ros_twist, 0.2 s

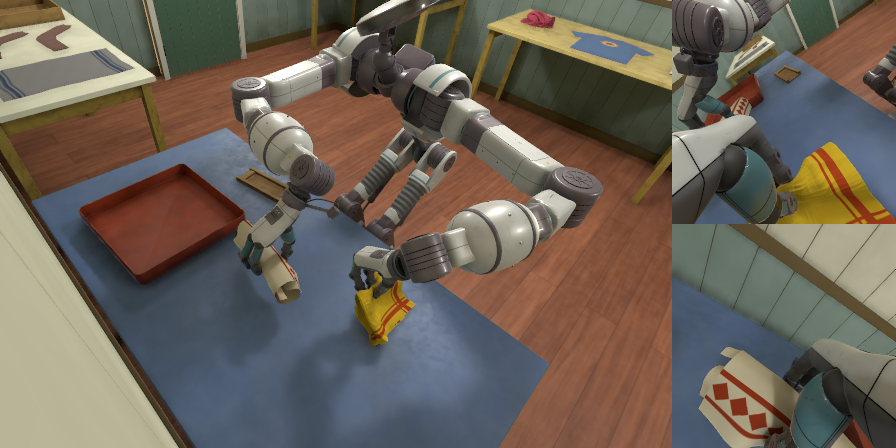R 797 292 106, 9 -1 -100, 99 -7 9, 56, tips 21 15 153, 30 93 155, 5 91 155. L 635 497 96, 1 1 -100, -16 99 1, 1, tips 22 -38 153, 30 -59 154, 6 -60 154. Base. Camera 1109 855 877, -49 -52 -70, -77 63 8

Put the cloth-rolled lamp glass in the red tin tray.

right_twist: {linear: {x: 0.019, y: -0.024, z: 0.066}, angular: {x: 0.00, y: 0.00, z: 0.00}}
right_gripper: {position: 0.041}
right_thumb: {thumb_x: 0.000, thumb_y: 0.000, thumb_z: 0.000}
right_index: {index_x: 0.000, index_y: 0.000, index_z: 0.000}
right_middle: {middle_x: 0.000, middle_y: 0.000, middle_z: 0.000}
left_twist: {linear: {x: 0.001, y: 0.001, z: 0.106}, angular: {x: 0.00, y: 0.00, z: 0.00}}
left_gripper: {position: 0.000}
left_thumb: {thumb_x: 0.000, thumb_y: 0.000, thumb_z: 0.000}
left_index: {index_x: 0.000, index_y: 0.000, index_z: 0.000}
left_middle: {middle_x: 0.000, middle_y: 0.000, middle_z: 0.000}
cmd_vel: {linear: {x: 0.000, y: 0.000}, angular: {z: 0.00}}
